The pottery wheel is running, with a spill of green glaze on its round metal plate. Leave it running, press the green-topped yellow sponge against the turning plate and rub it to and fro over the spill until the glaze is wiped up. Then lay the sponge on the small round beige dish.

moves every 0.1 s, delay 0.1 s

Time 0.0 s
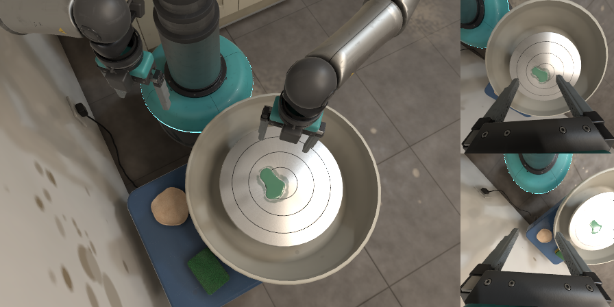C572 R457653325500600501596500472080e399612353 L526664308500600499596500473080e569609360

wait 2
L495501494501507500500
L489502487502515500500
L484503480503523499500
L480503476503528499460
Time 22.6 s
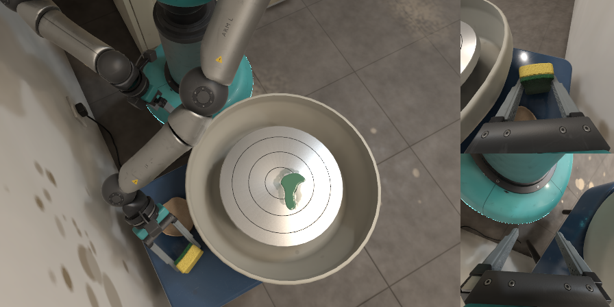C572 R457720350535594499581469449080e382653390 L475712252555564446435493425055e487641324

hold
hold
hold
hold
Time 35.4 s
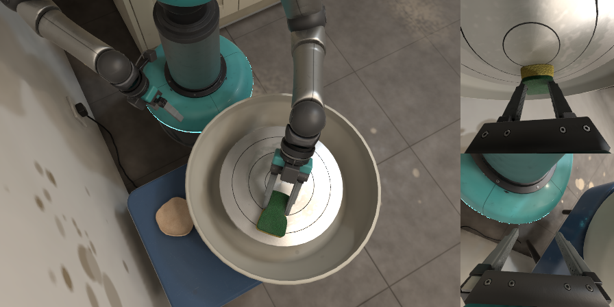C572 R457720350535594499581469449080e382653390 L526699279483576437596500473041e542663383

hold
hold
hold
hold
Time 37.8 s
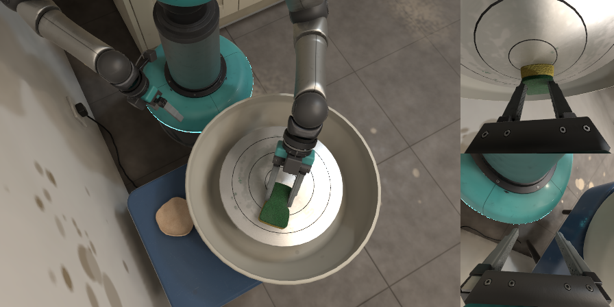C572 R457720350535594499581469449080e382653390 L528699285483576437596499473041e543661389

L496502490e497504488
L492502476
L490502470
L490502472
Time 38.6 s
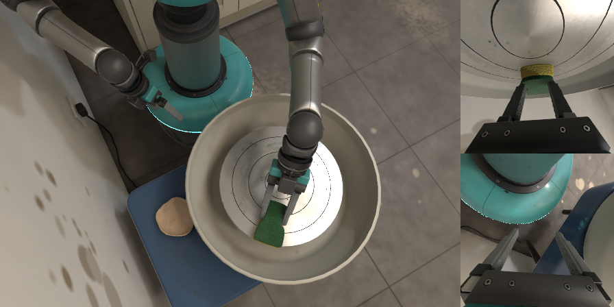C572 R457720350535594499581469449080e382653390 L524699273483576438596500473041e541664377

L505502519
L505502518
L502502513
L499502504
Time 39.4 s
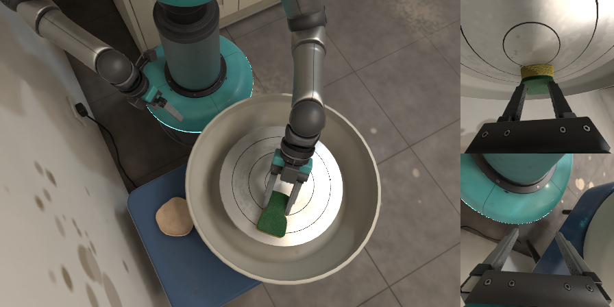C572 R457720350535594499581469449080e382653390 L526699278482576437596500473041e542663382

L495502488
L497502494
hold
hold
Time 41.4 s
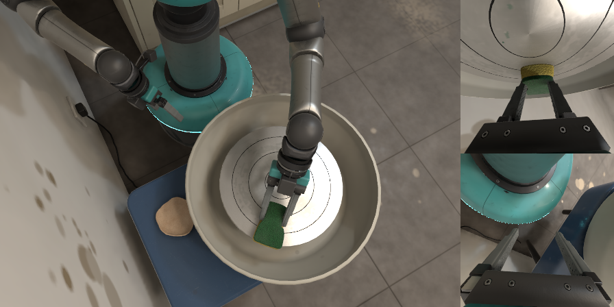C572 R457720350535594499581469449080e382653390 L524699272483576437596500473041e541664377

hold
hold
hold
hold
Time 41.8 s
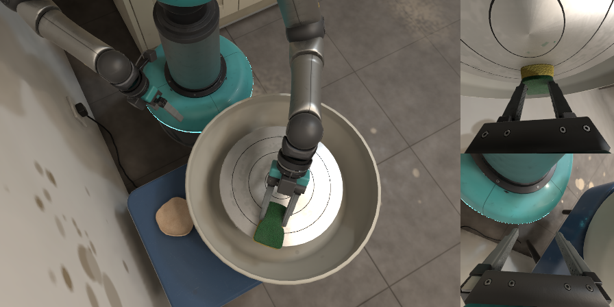C572 R457720350535594499581469449080e382653390 L524699272483576437596500473041e541664377

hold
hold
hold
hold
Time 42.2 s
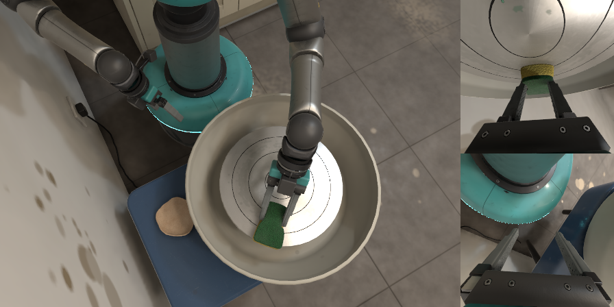C572 R457720350535594499581469449080e382653390 L524699272483576437596500473041e541664377

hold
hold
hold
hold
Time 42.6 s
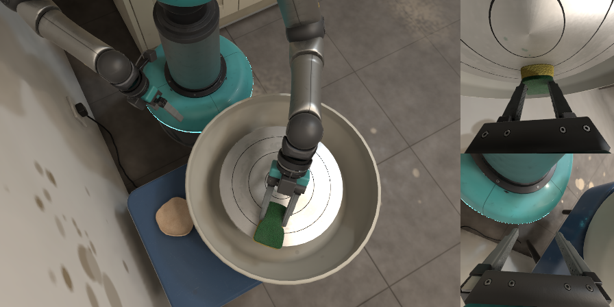C572 R457720350535594499581469449080e382653390 L524699272483576437596500473041e541664377

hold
L502502511
L506502523
L510502537e504494537
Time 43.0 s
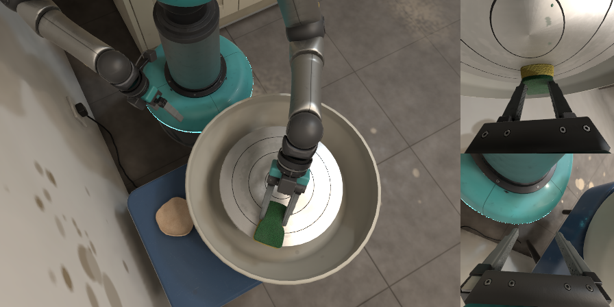C572 R457720350535594499581469449080e382653390 L525699274483576437596500473041e541664378

L512503545
L511502542
L508502531
L503502513
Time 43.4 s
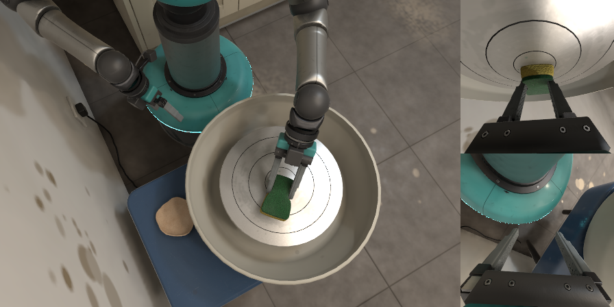C572 R457720350535594499581469449080e382653390 L529699288483576437596499473041e543660395

L499502498
L496502487
L494502483
L495502485
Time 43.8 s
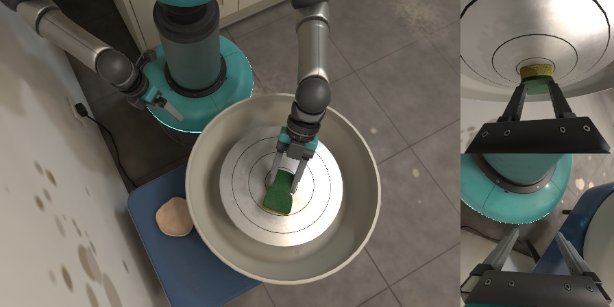C572 R457720350535594499581469449080e382653390 L529699291482576438596500473041e544660396

L496502490
L498502497
L500502503
L502502509
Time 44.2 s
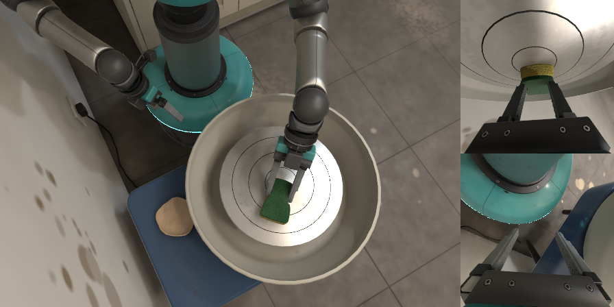C572 R457720350535594499581469449080e382653390 L528699286482576438596500473041e543661391

L502502512
L502502511
L501502508
hold
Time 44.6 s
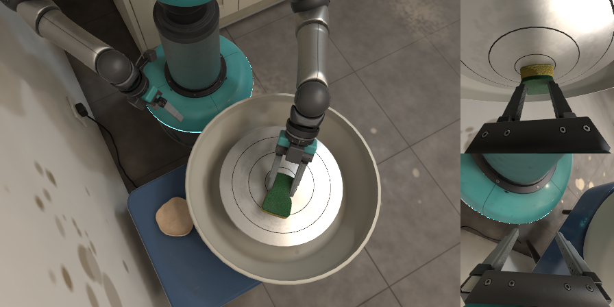C572 R457720350535594499581469449080e382653390 L529699290483576438596499473041e544660395

hold
hold
hold
hold
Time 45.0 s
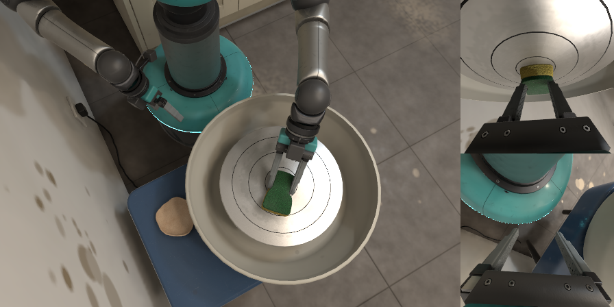C572 R457720350535594499581469449080e382653390 L529699291482576438596500472041e544659396

hold
hold
hold
hold
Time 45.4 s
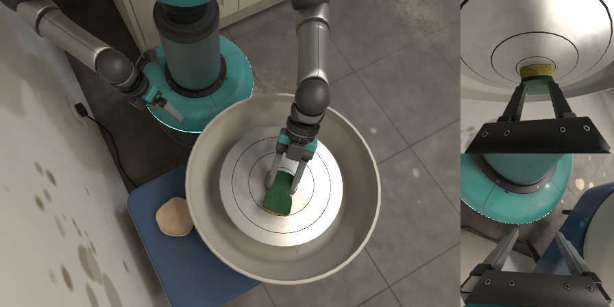C572 R457720350535594499581469449080e382653390 L529699291482576438596500472041e544659396

hold
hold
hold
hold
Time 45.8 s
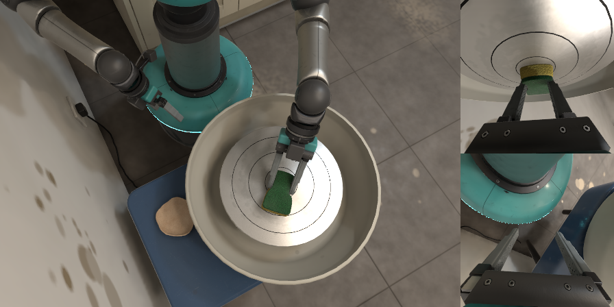C572 R457720350535594499581469449080e382653390 L529699291482576438596500472041e544659396

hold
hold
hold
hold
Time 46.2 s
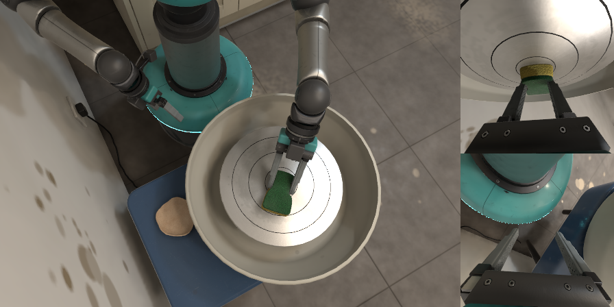C572 R457720350535594499581469449080e382653390 L529699291482576438596500472041e544659396

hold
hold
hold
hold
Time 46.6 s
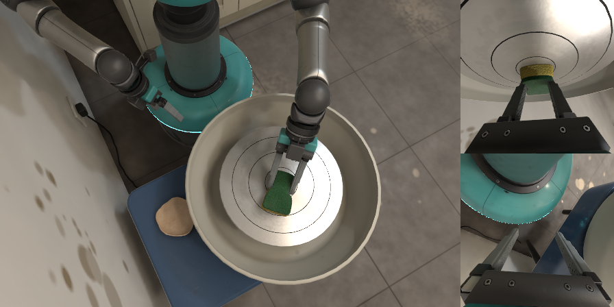C572 R457720350535594499581469449080e382653390 L529699291482576438596500472041e544659396

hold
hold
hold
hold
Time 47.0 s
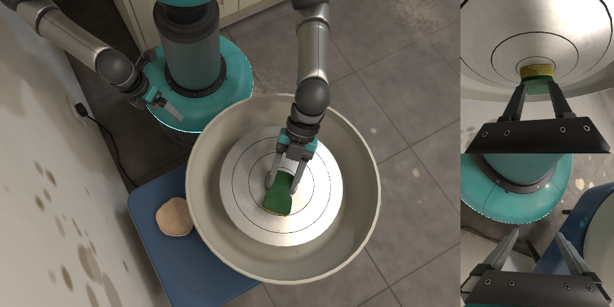C572 R457720350535594499581469449080e382653390 L529699291482576438596500472041e544659396

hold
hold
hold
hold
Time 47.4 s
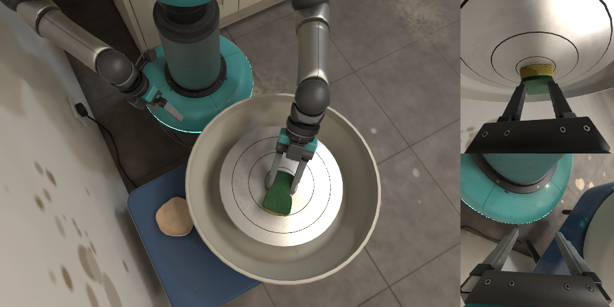C572 R457720350535594499581469449080e382653390 L529699291482576438596500472041e544659396

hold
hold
L500502501e506498499
Le520490498
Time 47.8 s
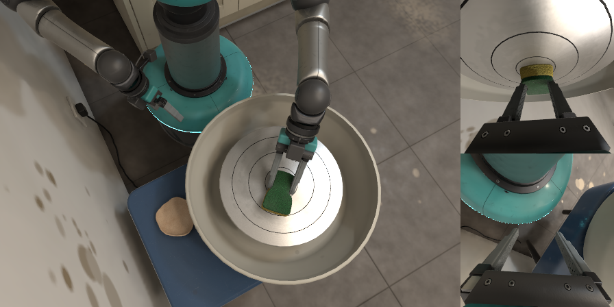C572 R457720350535594499581469449080e382653390 L529699291482576438596500472041e544659396

Le532482495
Le536478493
L500502501e535477490
Le533476488
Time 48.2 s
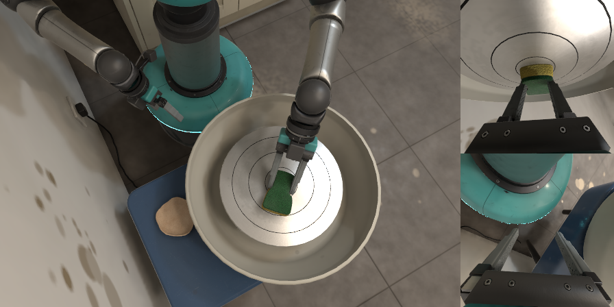C572 R457720350535594499581469449080e382653390 L529699291483576438596499473041e555653394

Le531475486
Le528475484
L500502501501500500500e525475483
Le523475481
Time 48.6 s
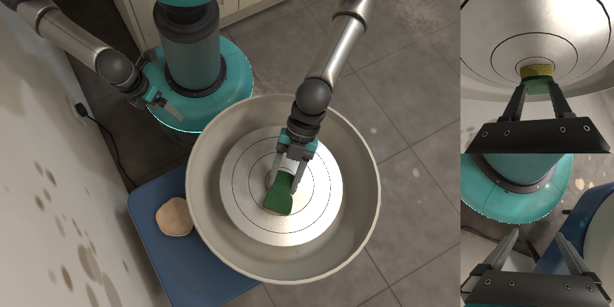C572 R457720350535594499581469449080e382653390 L529699291482576438596500472041e568643389

Le517480484
hold
hold
hold
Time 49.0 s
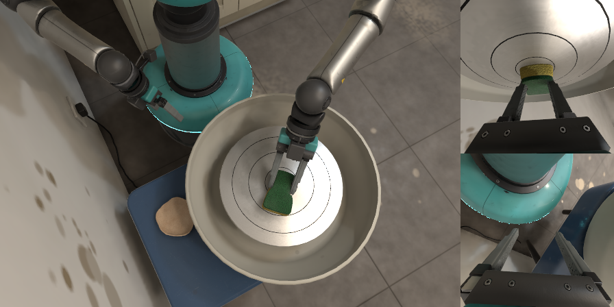C572 R457720350535594499581469449080e382653390 L529699291483576438596499472041e574636384

hold
L496491500
L490480499501499500500
L477474495500494500500
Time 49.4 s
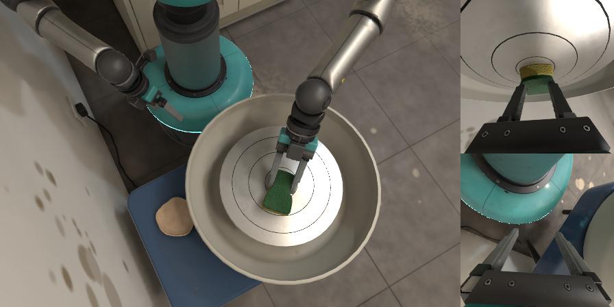C572 R457720350535594499581470449080e382653390 L529698291482577438596500473041e574635384

L465475492500488500500
L457479491500485500500
L454484490500485500500
L453489491500485500500
